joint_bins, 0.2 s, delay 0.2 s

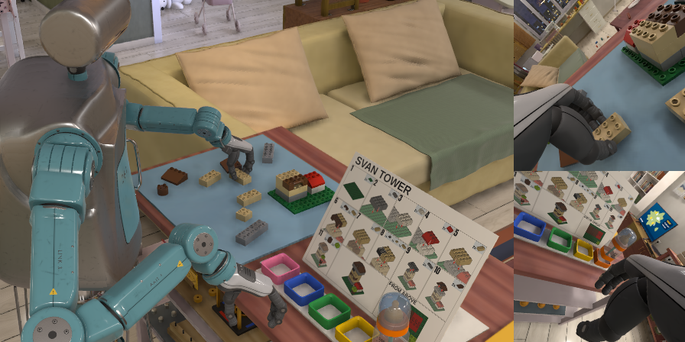R joints -3 60 -1 138 37 -77 42, 385 -321 947, 0 0 -100, 100 0 0, 57, tips 15 10 124, 21 83 125, 4 83 125. L joints -5 46 -4 115 12 -75 61, 407 430 831, 0 1 -100, -80 -60 0, 26, tips 15 -25 124, 20 -66 125, 4 -66 125. Torso joints 338. Base. Camera 308 -1316 1852, 7 86 -50, 100 -8 1

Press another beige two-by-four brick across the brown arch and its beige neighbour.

128 128 128 128 128 128 128 152 128 128 128 128 128 128 128 128 128 128 128 129 129 129 127 128 30 128 129 128 128 128 128 128 127 128 128 128 128 128
